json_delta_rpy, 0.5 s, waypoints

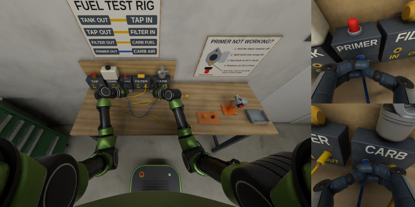R 685 -11 913, 85 8 -52, 21 -96 20, 0, tips 0 -4 127, 12 -1 128, -12 11 132. L 683 218 912, 83 -5 -56, -19 -96 -19, 0, tips 0 5 127, 12 2 128, -12 -8 132. Base. Head 0 56. Camera 105 1 1558, 56 0 -83, 0 -100 0

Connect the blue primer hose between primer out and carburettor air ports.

{"right": {"position": {"x": -0.4, "y": -0.2, "z": -0.1}, "rotation": {"roll": 0.0, "pitch": 0.0, "yaw": 0.1}, "grip": 0.19, "thumb": {"thumb_x": 0.0, "thumb_y": -16.8, "thumb_z": 2.5}, "index": {"index_x": 0.0, "index_y": 20.2, "index_z": 2.5}, "middle": {"middle_x": 0.0, "middle_y": 8.5, "middle_z": -1.3}}, "left": {"position": {"x": -1.6, "y": 0.6, "z": 0.7}, "grip": 0.19, "thumb": {"thumb_x": 0.0, "thumb_y": 16.6, "thumb_z": 2.9}, "index": {"index_x": 0.0, "index_y": -20.7, "index_z": 3.0}, "middle": {"middle_x": 0.0, "middle_y": -11.2, "middle_z": -0.4}}, "base": {"forward": -0.4, "left": 0.0, "turn_left": 0.0}}
